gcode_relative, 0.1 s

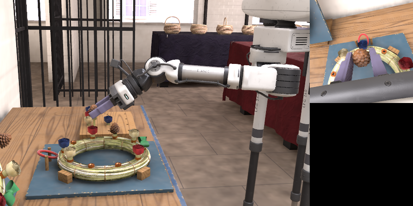R 928 85 174, 82 -16 -55, -19 -98 1, 32. Base. Camera 1174 1117 482, -38 -89 -26, -92 39 2

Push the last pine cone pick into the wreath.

G91 G1 X8.1 Y21.5 Z0.0 A0.4 B-0.5 C-0.1 S29.9
